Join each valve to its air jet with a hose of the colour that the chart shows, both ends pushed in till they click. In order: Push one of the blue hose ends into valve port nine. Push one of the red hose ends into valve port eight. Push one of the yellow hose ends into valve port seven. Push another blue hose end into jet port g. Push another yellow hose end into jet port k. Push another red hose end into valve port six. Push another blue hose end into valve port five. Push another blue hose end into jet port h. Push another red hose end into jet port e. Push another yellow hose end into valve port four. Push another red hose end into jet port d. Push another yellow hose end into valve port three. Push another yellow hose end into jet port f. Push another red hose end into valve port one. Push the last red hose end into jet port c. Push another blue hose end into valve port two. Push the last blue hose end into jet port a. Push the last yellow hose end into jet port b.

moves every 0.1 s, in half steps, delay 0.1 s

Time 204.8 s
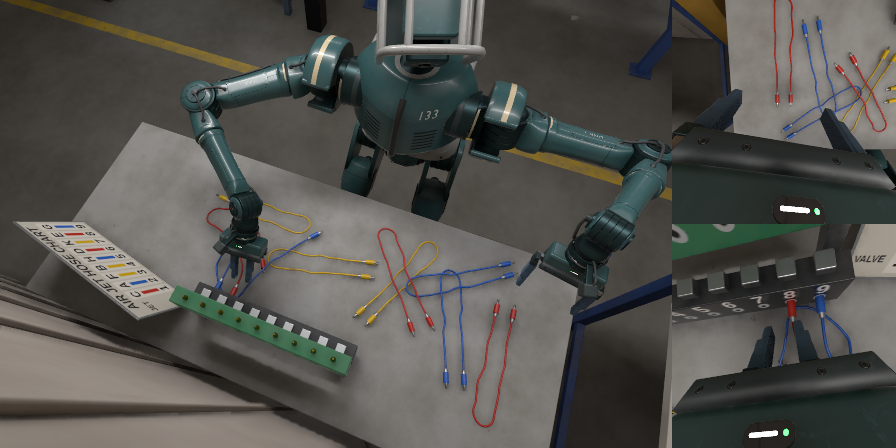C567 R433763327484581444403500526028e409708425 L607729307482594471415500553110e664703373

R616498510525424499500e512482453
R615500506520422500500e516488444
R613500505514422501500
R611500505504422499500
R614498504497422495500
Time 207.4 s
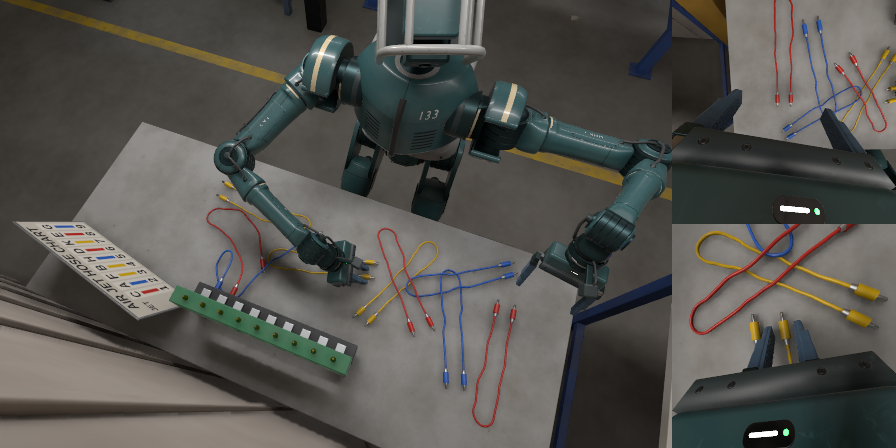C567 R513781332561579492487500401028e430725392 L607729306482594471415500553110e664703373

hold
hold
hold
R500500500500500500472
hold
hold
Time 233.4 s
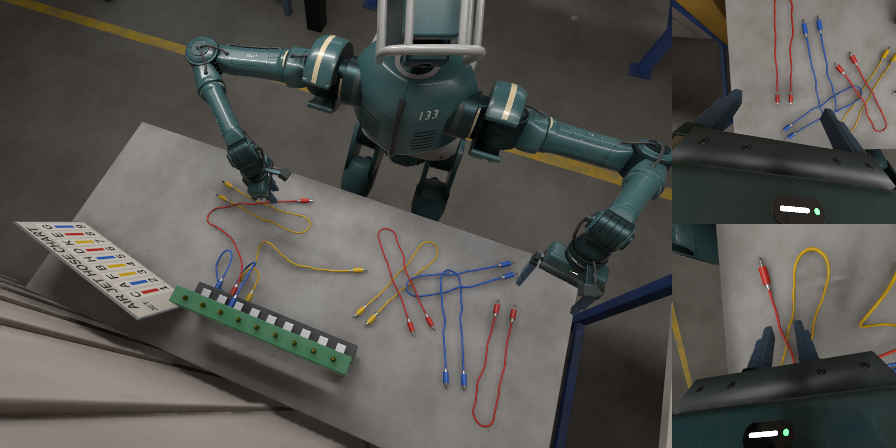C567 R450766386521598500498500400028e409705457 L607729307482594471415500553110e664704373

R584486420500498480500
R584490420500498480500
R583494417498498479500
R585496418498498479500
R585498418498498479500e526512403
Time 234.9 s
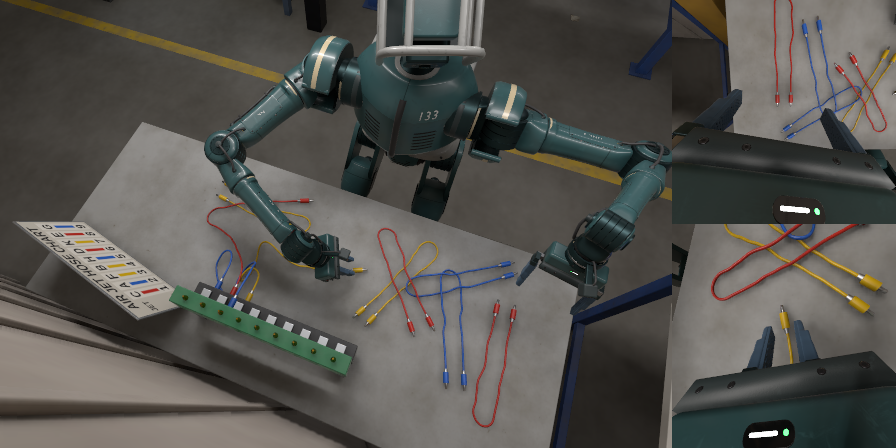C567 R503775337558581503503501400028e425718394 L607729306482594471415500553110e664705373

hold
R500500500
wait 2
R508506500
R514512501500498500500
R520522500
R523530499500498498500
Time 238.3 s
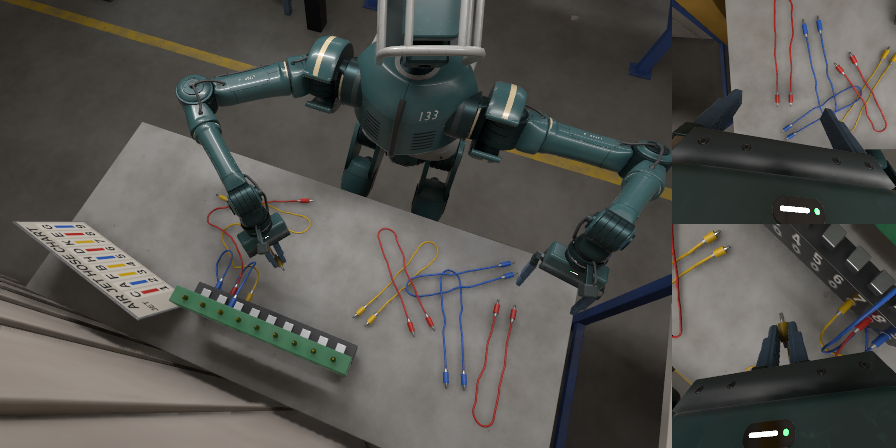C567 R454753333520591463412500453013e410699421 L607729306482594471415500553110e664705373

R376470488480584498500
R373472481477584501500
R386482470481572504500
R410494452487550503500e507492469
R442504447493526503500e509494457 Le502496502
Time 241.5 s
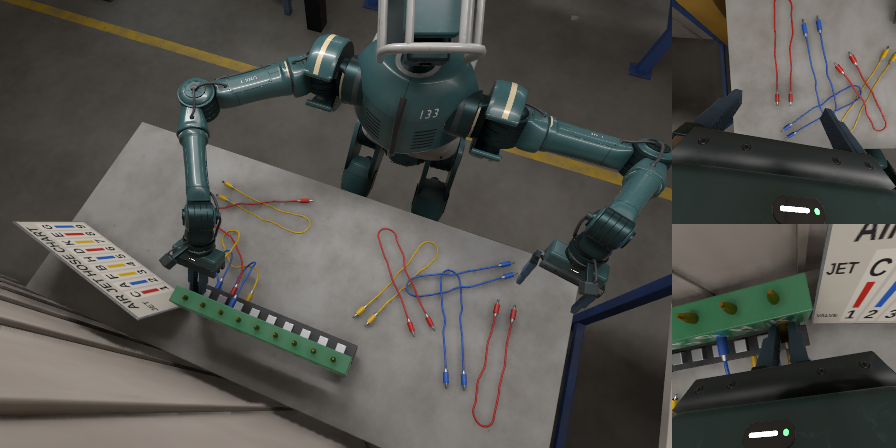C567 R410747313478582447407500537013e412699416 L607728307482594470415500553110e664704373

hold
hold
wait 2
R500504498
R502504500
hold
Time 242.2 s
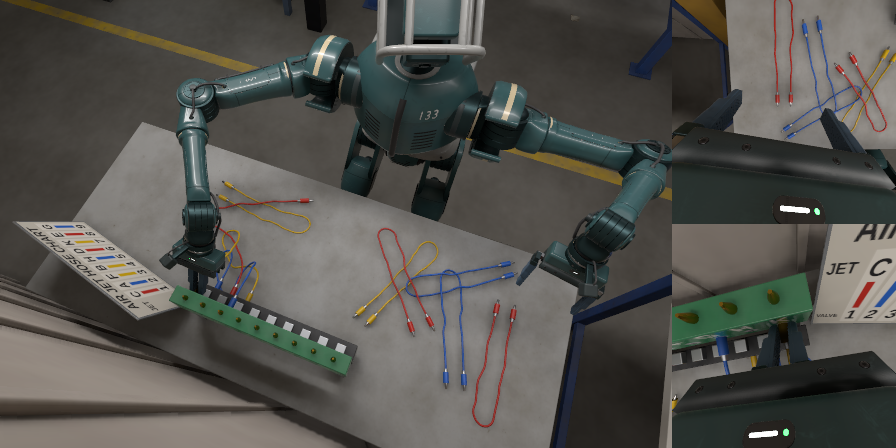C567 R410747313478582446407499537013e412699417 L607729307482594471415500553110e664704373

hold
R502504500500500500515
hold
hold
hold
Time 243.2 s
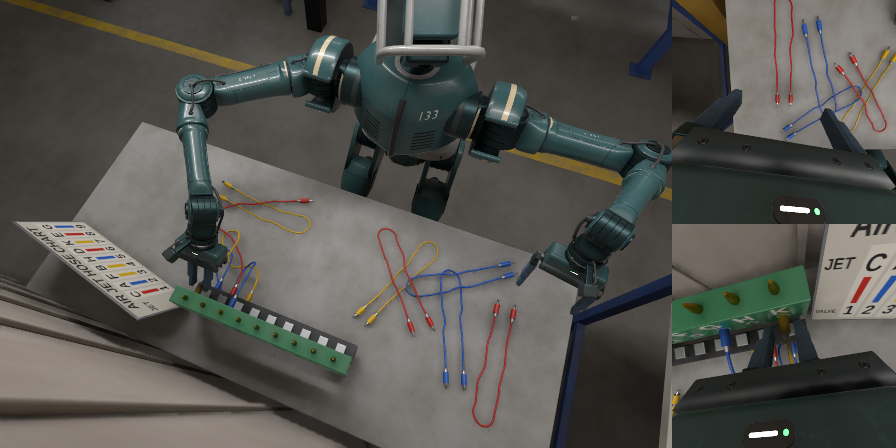C567 R412744316478581446407499537028e411698419 L607729306482594471415500553110e664704373

R597478525498484500500
R615498508498480500500e505492485
R622512495498480500500e512492464
R623514489498480502500
R623516489496478499500
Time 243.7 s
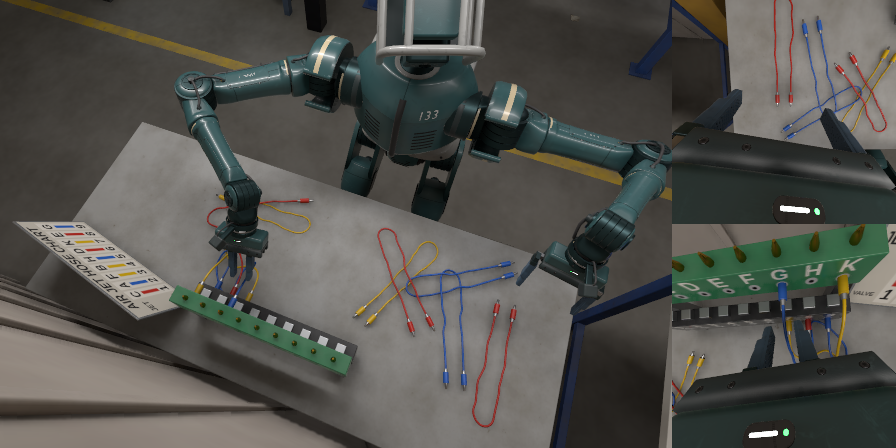C567 R440741320486580442403500523028e411696419 L607729306482594471415500553110e664704373

R621516489496478499500
R621518487496480499500e527504438
R621520487496480499500e534500434
R621522487498478500500
R619520486498478500500
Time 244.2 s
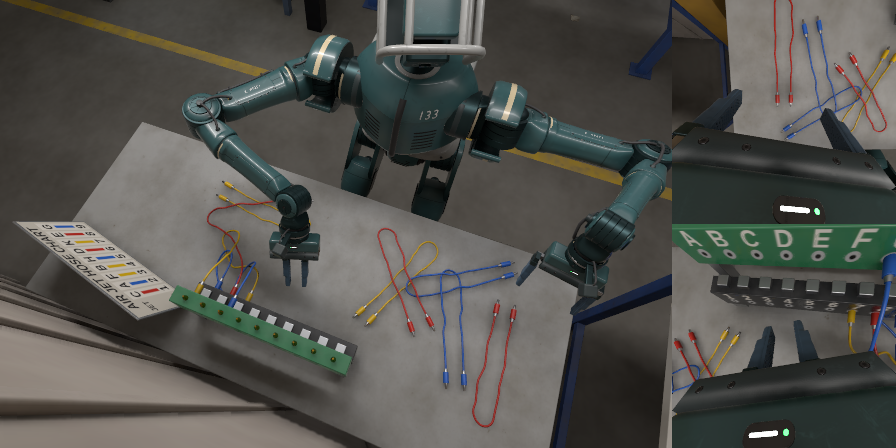C567 R473746317498578438400500503028e418696403 L607729306482594471415500553110e664704373

R618518484496478499500
R620520484496478499500e557514432
R620522484496480499500e563512434
R620524484496480499500e564514440
R617524486496478497500e571518443
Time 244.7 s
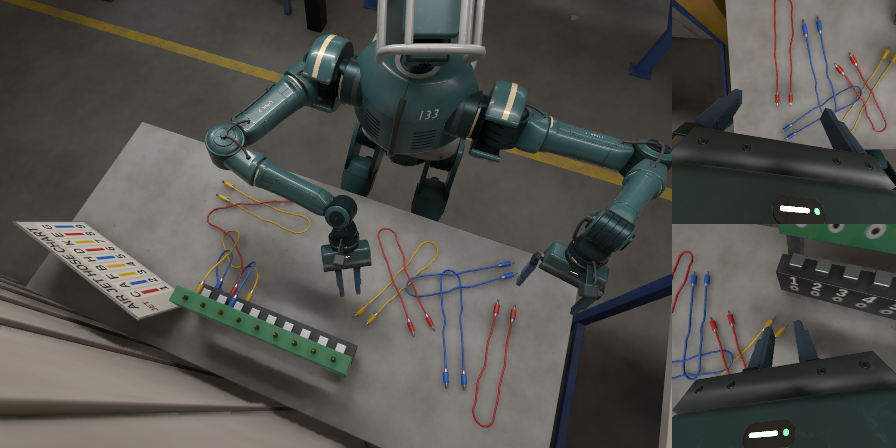C567 R505752313510577436401500484028e432700385 L607729306482594471415500553110e664703373

R617526486496478497500e575524446
R619526486496480497500e577522453
R617530486496480499500
R615536485496480499500
R608542484496480499500
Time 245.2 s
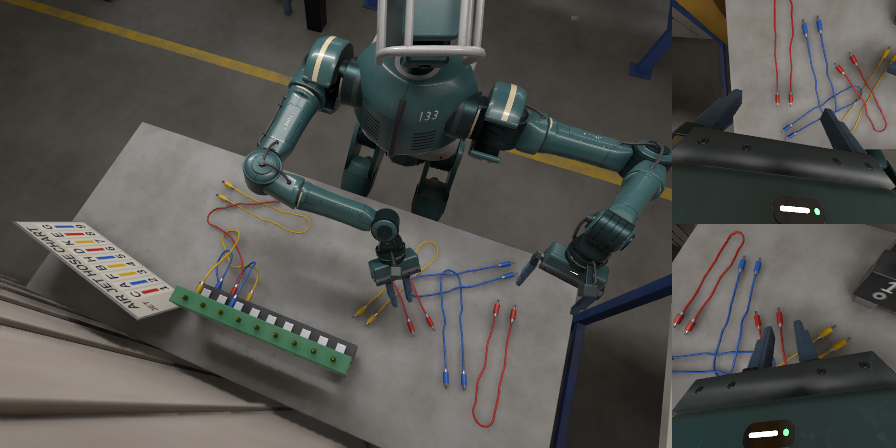C567 R537760309523574438406500465028e453706371 L607729306482594471415500553110e664704373

R581554486498486498500
R548564488498492498500e544540493
R520556490e527530498
R506536493
R500518498
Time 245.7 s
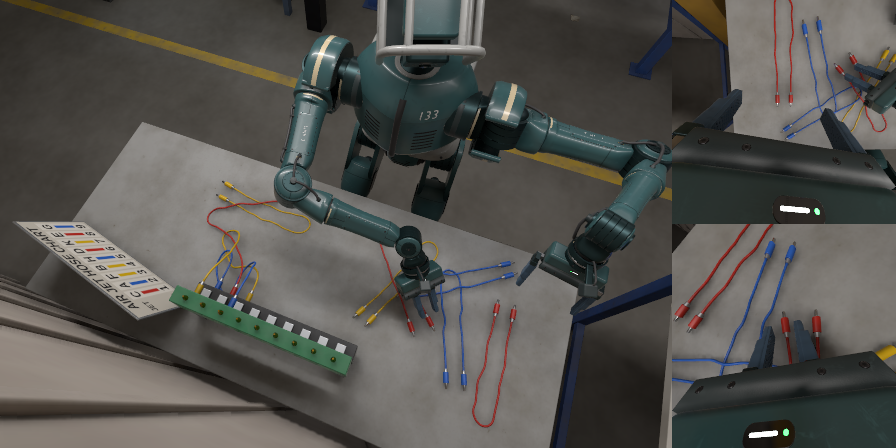C567 R553774305530573439410500457028e468715367 L607729306482594471415500553110e664704373

hold
hold
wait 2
R503508495
R506516489500502500500
R510526484500504502500
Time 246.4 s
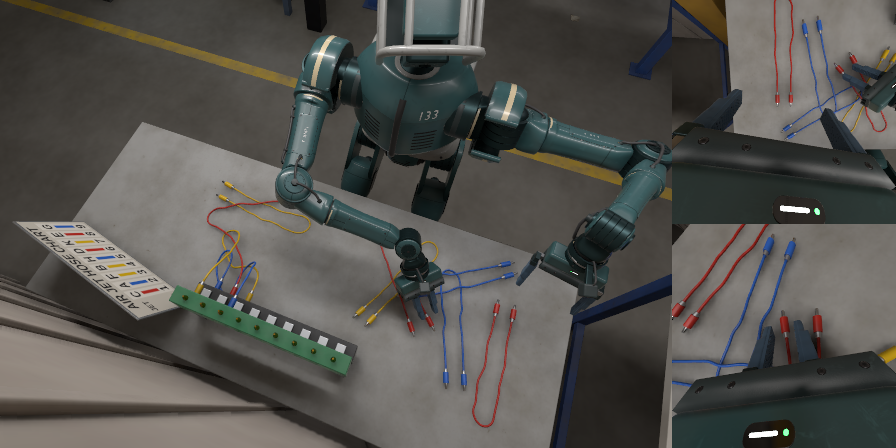C567 R553775305530573439410501457028e469717367 L607729306482594471415500553110e664704373

R508532481500504502500
R507528485
R504520491
R502510498
R500504500
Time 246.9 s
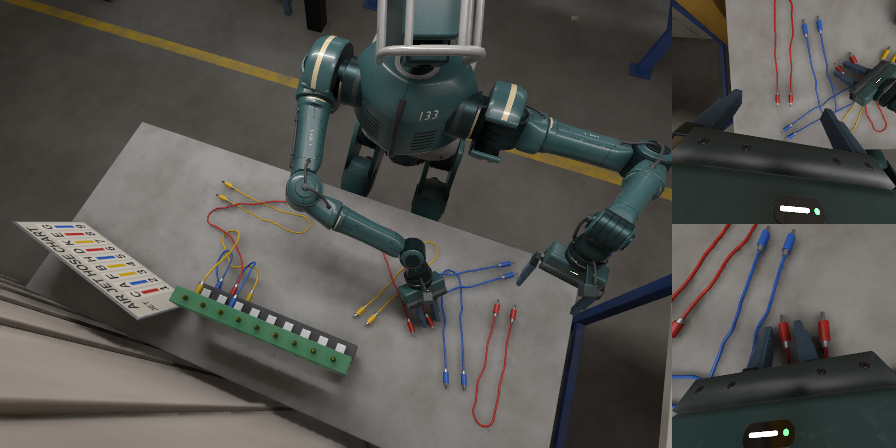C567 R555782301528573438409500459028e475721367 L607729306482594471415500553110e664704373

hold
hold
R498500500500500500472
hold
hold
hold
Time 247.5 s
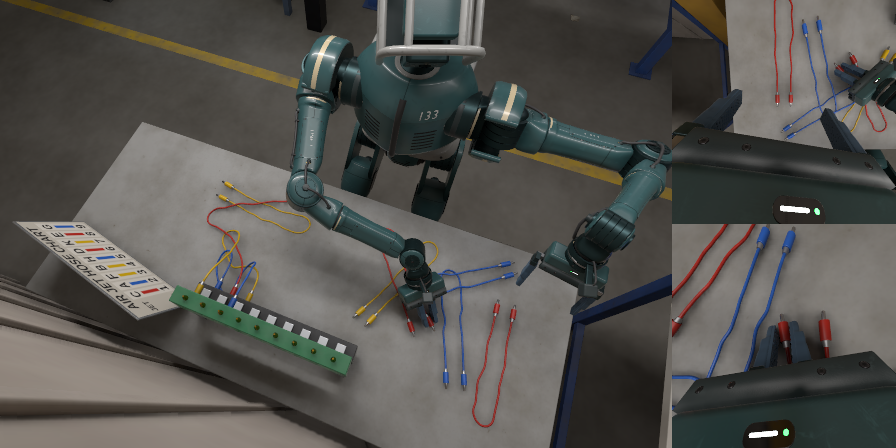C567 R555783301528573438409500459014e475722367 L607729306482594471415500553110e664704373

hold
hold
R498492500
R492476500
R477450503500502500500
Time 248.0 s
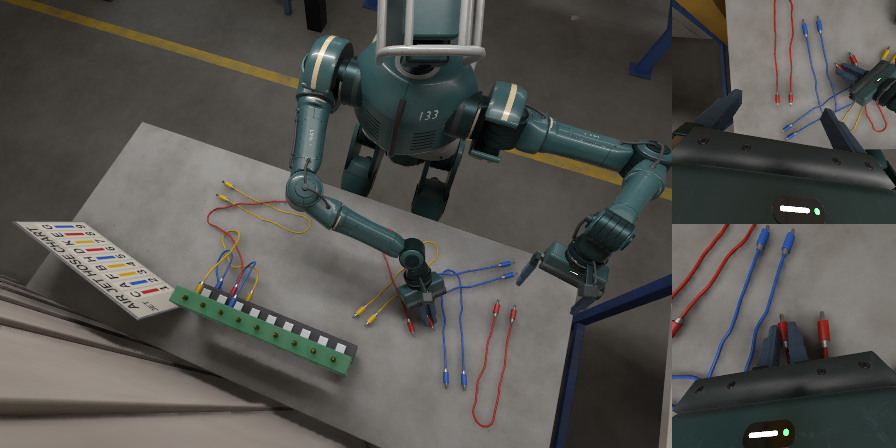C567 R555781301528573438409500459012e474721367 L607729306482594471415500553110e664704373

R456420505500504500500e451448500
R431410506500510500500e433438506
R408422509500518500500e425448515
R393440512500524500500e417460525
R385450513502528500500e418466532
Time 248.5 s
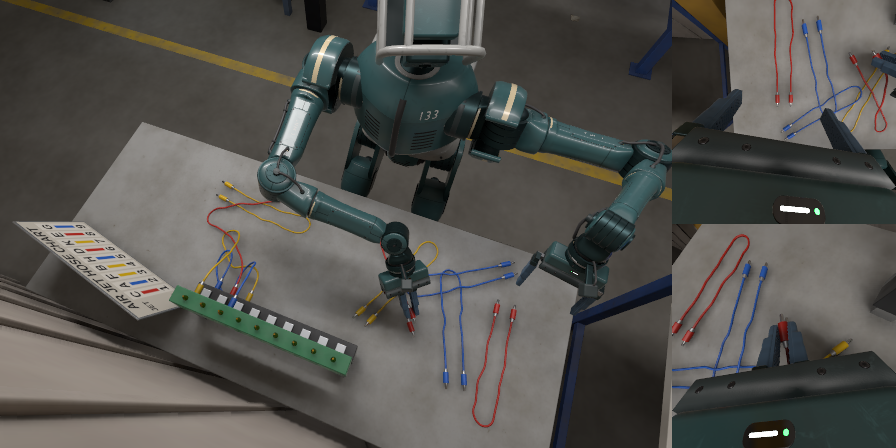C567 R537762303522573435405500468012e460710368 L607729306482594471415500553110e664704373

R381456514502530500500e423470537
R379460513500530500500e426472542
R376464515500530500500e431474545
R374468514502532500500e432480549
R376470515502532500500e440480551 Le500500500
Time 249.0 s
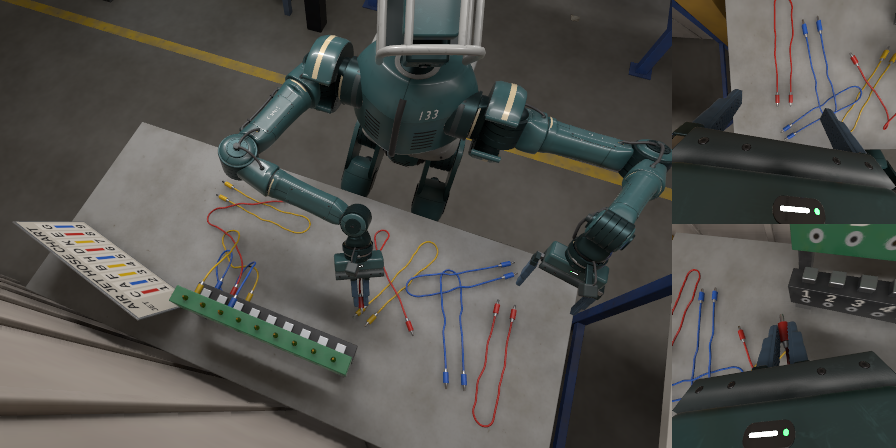C567 R505751307504573432400500494012e439702379 L607729306482594471415500553110e664704373

R376474515500532502500e441482555
R374478516500532502500e445488558
R372482516502532500500e451490557
R376500517502532500500e458502553
R383526514500530500500e465512548
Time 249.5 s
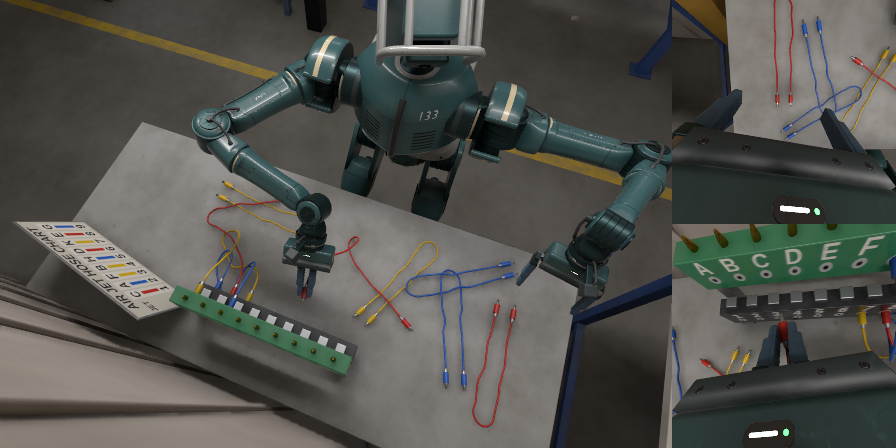C567 R472745311484573434403500524012e424698394 L607729306482594471415500553110e664704373

R408558511500524502500
R447592507500514502500
R472604506
R469592510
R463564513
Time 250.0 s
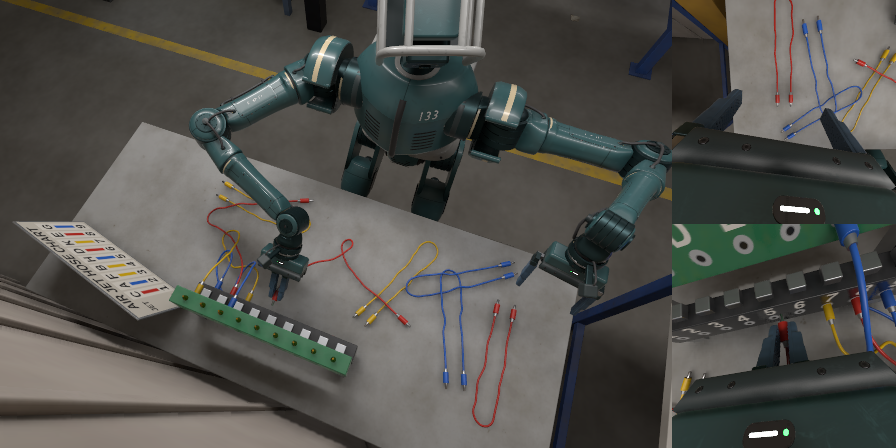C567 R454765313474573437407499538012e418707402 L607729306482594471415500553110e664704373

R467534511e490508520
R478514508
hold
hold
hold
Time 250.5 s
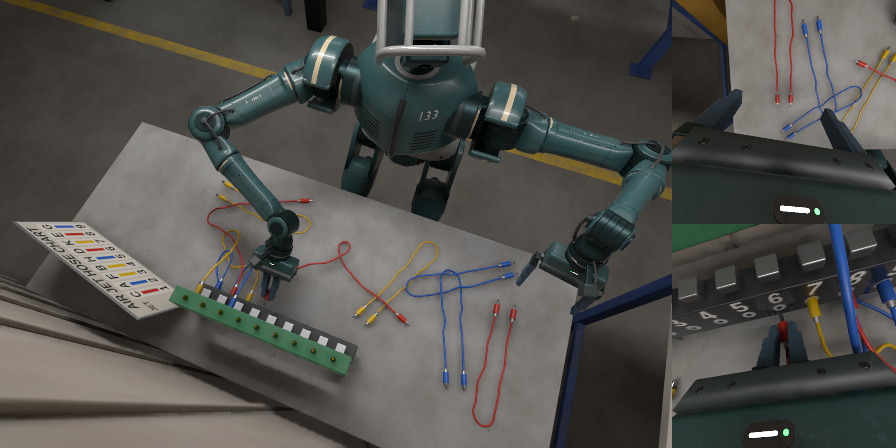C567 R448772315474573437407500537012e416710406 L607729306482594471415500553110e664704373

hold
hold
hold
hold
hold
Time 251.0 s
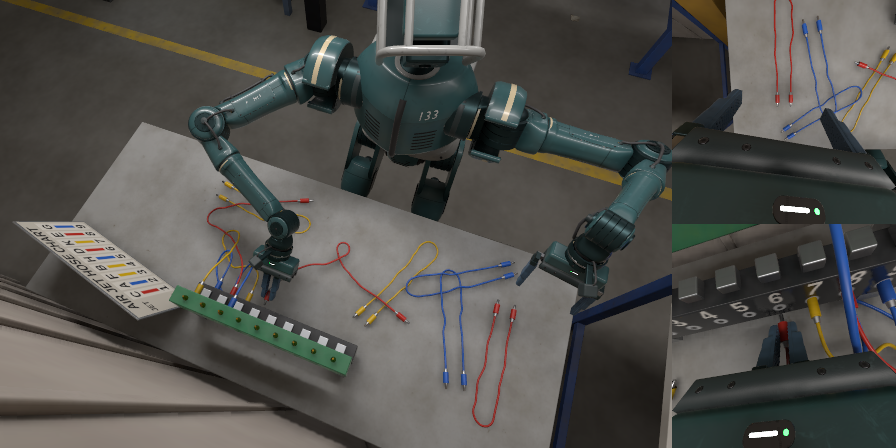C567 R448771315474573437407500537012e416710406 L607729306482594471415500553110e664704373

hold
hold
hold
R499500496
R498500491
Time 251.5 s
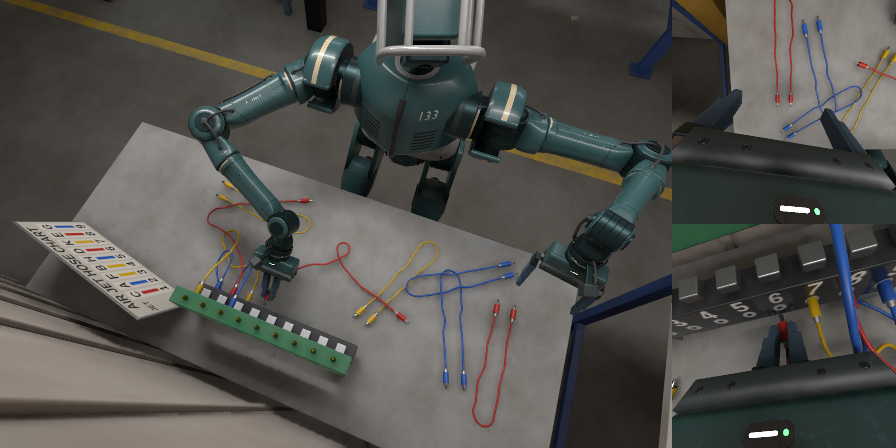C567 R448771315474573437407500537012e416710406 L607729306482594471415500553110e664704373

R496500489
R496500489
R496500489
R496500489
R496500489
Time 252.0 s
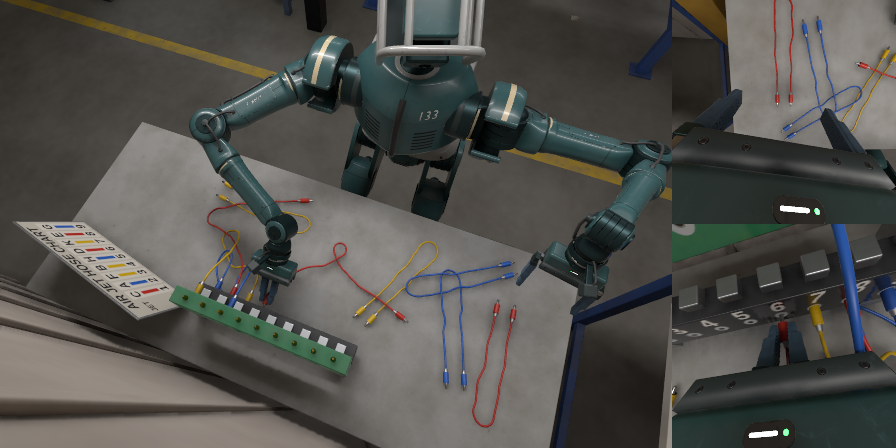C567 R447772312474573437407500538012e417710405 L607729306482594471415500553110e664704373

R497500487498500500500
R495500485
R494498482496498501500
R494498482
R492498478
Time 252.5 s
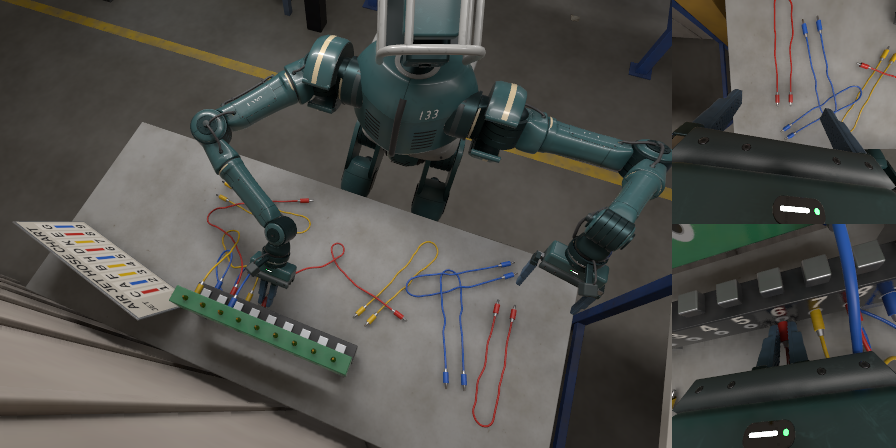C567 R446772311474573437407500537012e417711404 L607729307482594471415500553110e664704373

R489498473496500501500
R488498469
R499504496500500500500
hold
hold
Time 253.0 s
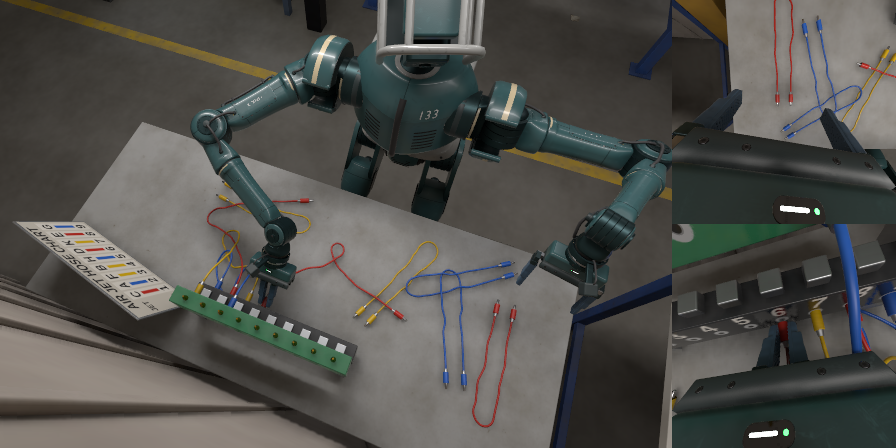C567 R446772311474574437407499538012e418711404 L607729306482594471415500553110e664704373

hold
hold
hold
R499504496
R500504498
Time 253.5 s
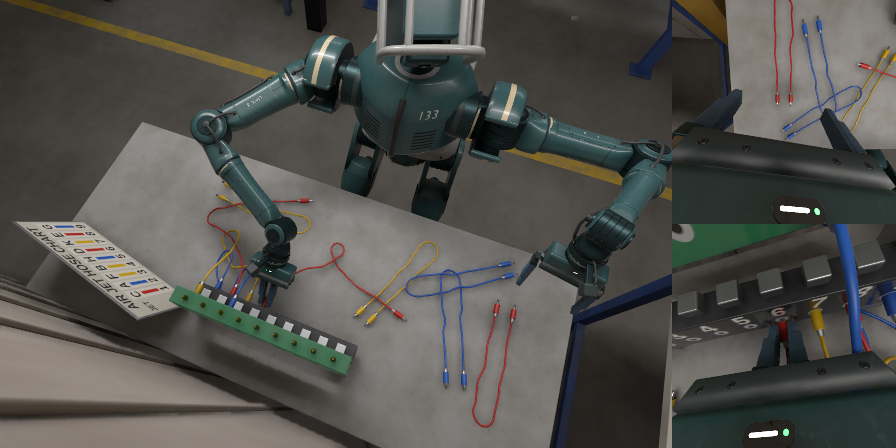C567 R446772311474573437407499538012e417711404 L607729307482594471415500553110e664704373

R502504500
hold
hold
R502504500500500500500
R502504500496498501500
R500504498496498501500
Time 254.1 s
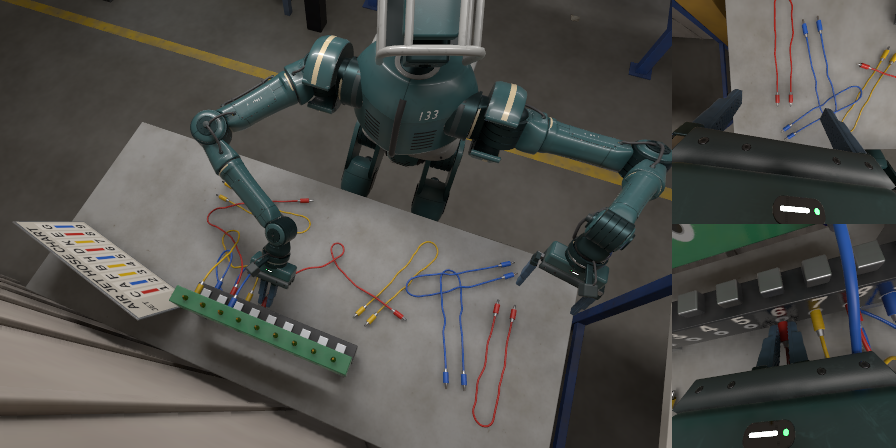C567 R446772311473573437407499538012e417711404 L607729306482594471415500553110e664704373

R499504494498500500500
R496504489498500500500
R495504485
R494504482
R492502478498500502500
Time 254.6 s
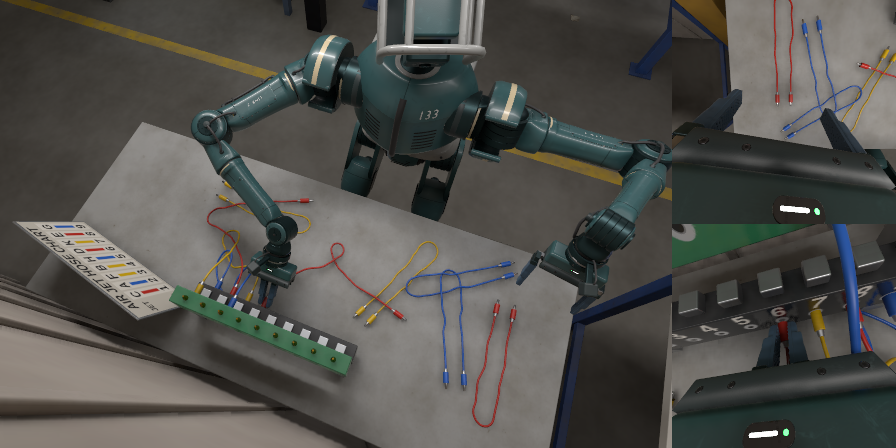C567 R446772311473571435407500538012e417712404 L607729307482594471415500553110e664704373

R491502476
R490502471
R490502471496498501500
R488502469
R487500465
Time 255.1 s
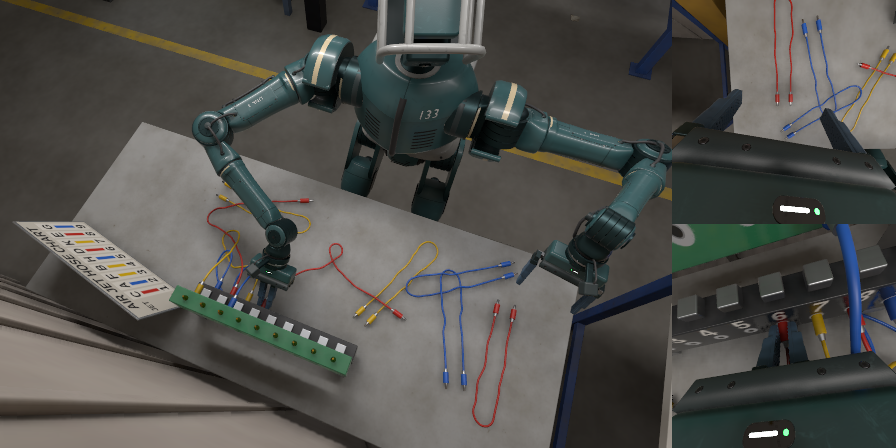C567 R446772310473571435407499538012e418712403 L607728307482594470415500553110e664704373

R499504496500500500500
R499502496496500501500
hold
hold
hold
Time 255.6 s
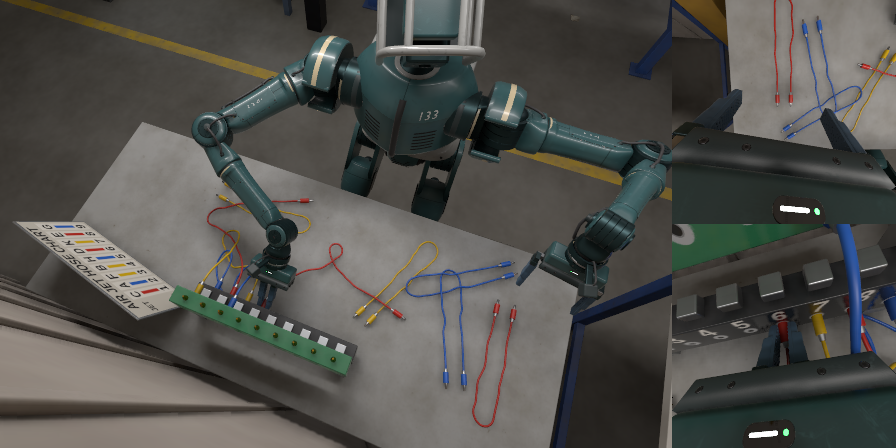C567 R445772309472570434407499538012e418713404 L607729307482594471415500553110e664704373

hold
R501500496496498499500
R500500498
R502498500
hold
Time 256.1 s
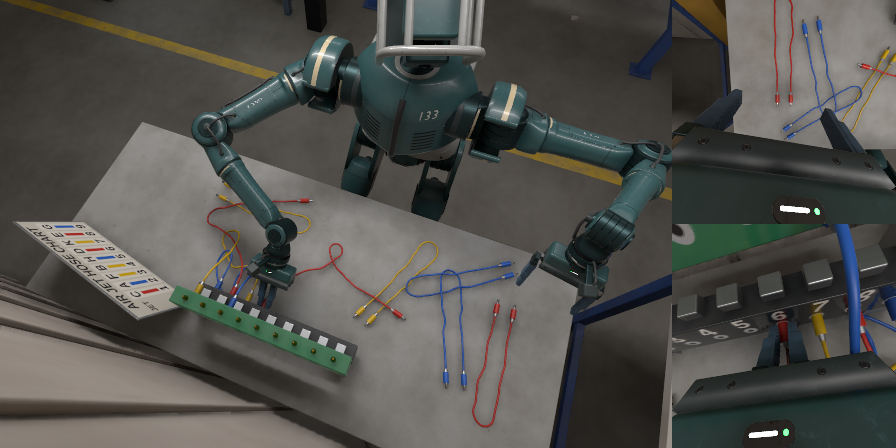C567 R445772309473569433407500537012e417713404 L607729306482594471415500553110e664704373

hold
hold
R502498500500500500516
hold
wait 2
R498502500
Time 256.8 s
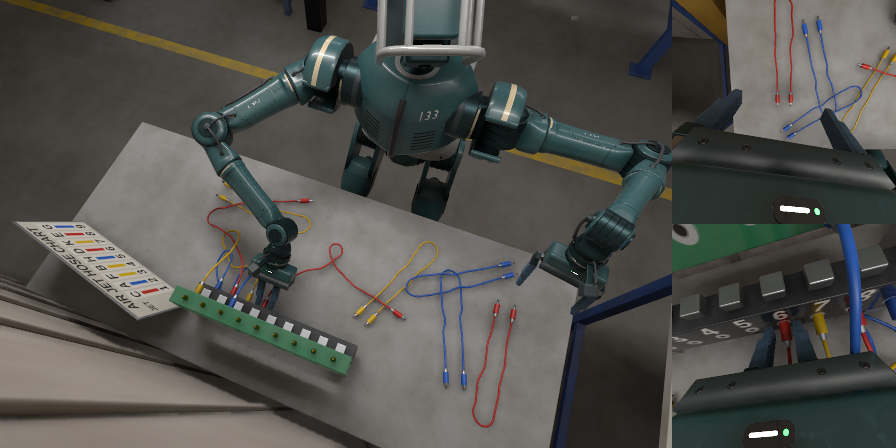C567 R446772310473570433407500537028e417713404 L607729306482594471415500553110e664704373

hold
R501496506
R507484516
R514458532
R520430549
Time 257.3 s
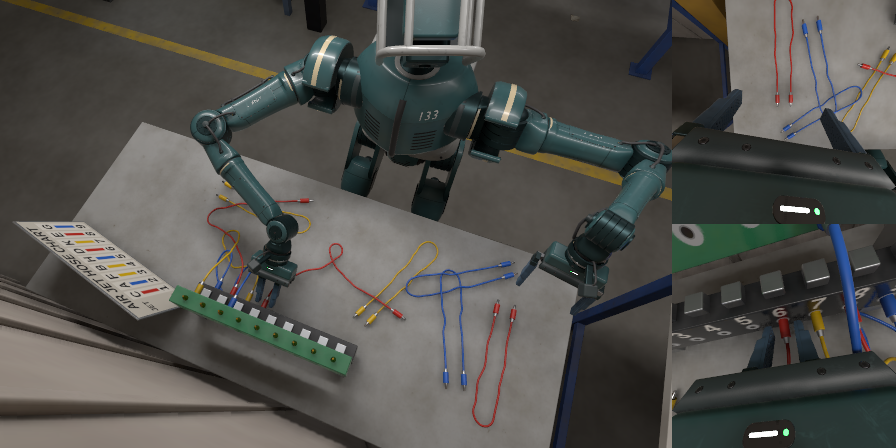C567 R447769312473570433407500537028e417712405 L607729306482594471415500553110e664704373

R518414561e480458537
R511410566502500498500e478452544
R493418572507498497500e477454563 Le500498502
R471432582513494497500
R452448590517494495500
